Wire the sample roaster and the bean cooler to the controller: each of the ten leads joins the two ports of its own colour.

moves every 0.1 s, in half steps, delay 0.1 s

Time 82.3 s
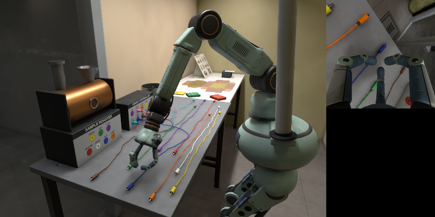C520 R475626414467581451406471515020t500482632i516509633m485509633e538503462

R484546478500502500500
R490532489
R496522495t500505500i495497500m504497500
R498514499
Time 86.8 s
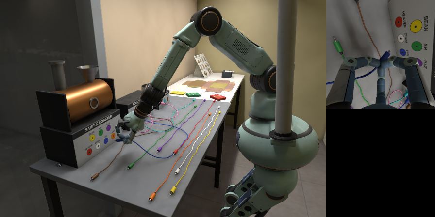C520 R454618462447584513476470592002t500490632i507504629m493506632e540497469

R462538544502536508500t500506497i497498499m508494495
R459538538501534510500t500506496i496498498m508493493
R466530528501528510500t500507496m509493493
R473520516502520508500i495498497
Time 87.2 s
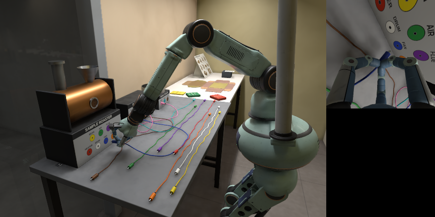C520 R446626471446580527501469595001t500491632i507503629m493506633e534508469

R483510508501512506500t500506496i497499498m508493493
R491502503t500505497i498499499m507494495
R496500502
hold
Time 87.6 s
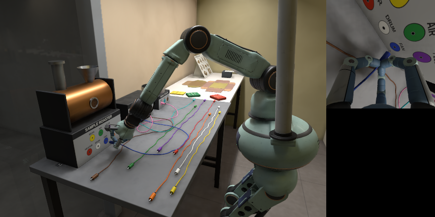C520 R443627472446579530507469595001t500491632i507503630m493506633e532511468

hold
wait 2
R486498507498506499500
R475498513498512499500
R476500511
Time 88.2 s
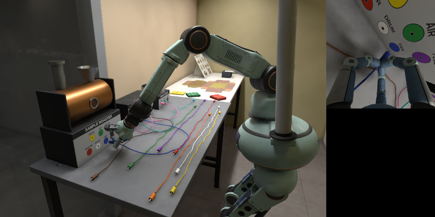C520 R441627473447579531510470595001t500491633i507503630m494506633e531513468

R484500506
R486498507501500503500
R480498509502500504500t500506496i496498498m508493493
R477500509t500507496m509493493
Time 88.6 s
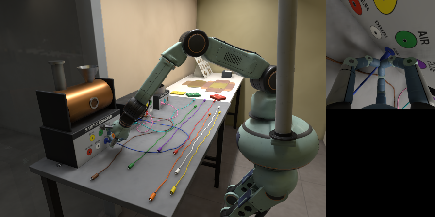C520 R438627475448579532512469594001t500491633i507503630m493506633e530515469

R479500510501500503500t500508495i495498497m510492492
R481500511
hold
R490500505
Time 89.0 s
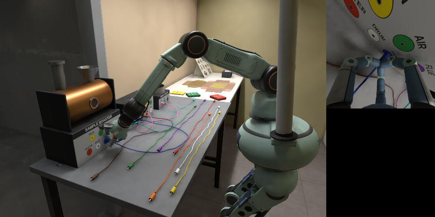C520 R437627475447578533512469594001t500490632i505503629m491505634e530516469

R502502501
R506502499
R507502497
hold
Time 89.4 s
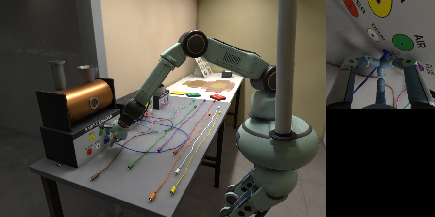C520 R437627475446578533513469594001t500491633i506503630m493506634e530515469

R503500499t500506497i498499499m508493494
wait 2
Rt500505497i498499499m506494495
Rt500501498i501501500m503496496
R501498498t500495498i505503501m496500497
Rt500491499i508505502m492502498
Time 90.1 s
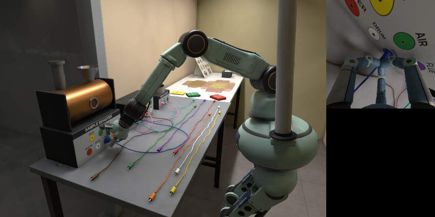C520 R438627475446578533513469594002t500491633i507504631m493506634e530515469

Rt500491500i508505502m491503499
Rt500495501i505503501
hold
hold
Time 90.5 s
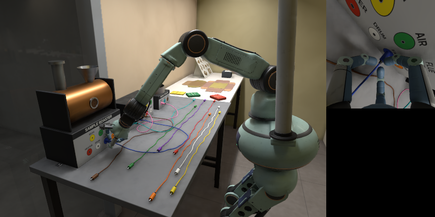C520 R438627475446578533513469594020t500482633i515509633m485509632e530514469

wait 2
R503498499
R510484495
R519470489498498499500
R524462485488496504500
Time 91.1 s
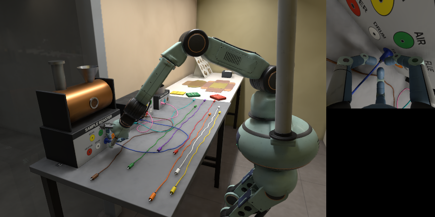C520 R439625475446578533513469594020t500482633i516509633m484509632e531513468

R525460483475498510500
R525462483469500508500
R524464477465500506500
R521466471463498502500
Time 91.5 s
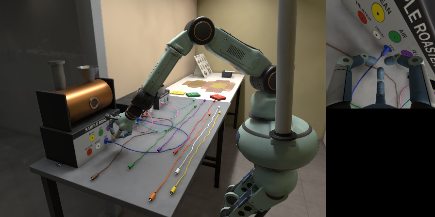C520 R444617471442579520513484598020t500482633i516509633m484509632e537502471

R519470467462498500500
R512476463462498497500
R506484457463498498500
R500492452463498495500
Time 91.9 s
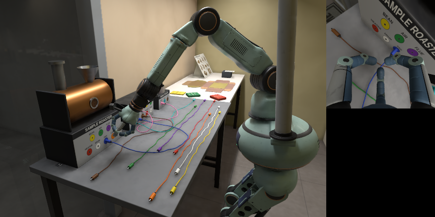C520 R448610462442581495512515598020t500482633i516509633m484509632e542494476

R500500452464496493500
R497506453463496491500
R493510452464496489500
R490516453466496486500
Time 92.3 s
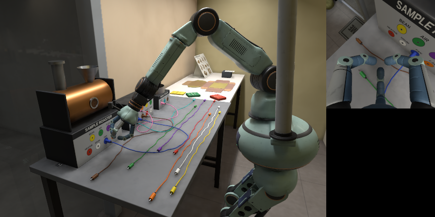C520 R447610450446579472512540591020t500482633i516509633m484509632e540497477

R490518453466494483500
R489520455471494479500
R487524454476494475500
R487532454481494471500
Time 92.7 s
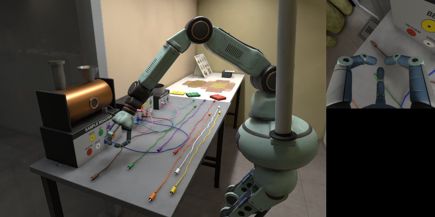C520 R445614440459578452516557580020t500482633i516509633m484509632e534507477

R488534459486494470500
R490530472493496474500
R493524481499498480500
R497514491499500490500
